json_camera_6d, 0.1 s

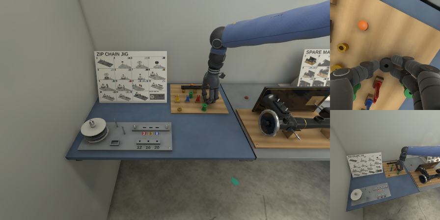R 254 -67 897, 0 73 68, 33 64 -69, 22, tips 0 -22 176, 15 22 178, -15 22 178. Base. Head -5 43. Camera 594, 0 -73 -68
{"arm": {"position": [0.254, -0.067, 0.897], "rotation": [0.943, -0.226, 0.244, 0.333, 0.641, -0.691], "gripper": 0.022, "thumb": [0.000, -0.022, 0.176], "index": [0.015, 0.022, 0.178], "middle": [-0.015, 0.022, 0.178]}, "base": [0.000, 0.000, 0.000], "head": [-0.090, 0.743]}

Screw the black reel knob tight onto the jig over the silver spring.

{"arm": {"position": [0.250, -0.081, 0.882], "rotation": [0.940, -0.231, 0.251, 0.341, 0.638, -0.690], "gripper": 0.007, "thumb": [0.000, -0.015, 0.174], "index": [0.015, 0.016, 0.176], "middle": [-0.015, 0.018, 0.176]}, "base": [0.000, 0.000, 0.000], "head": [-0.090, 0.746]}
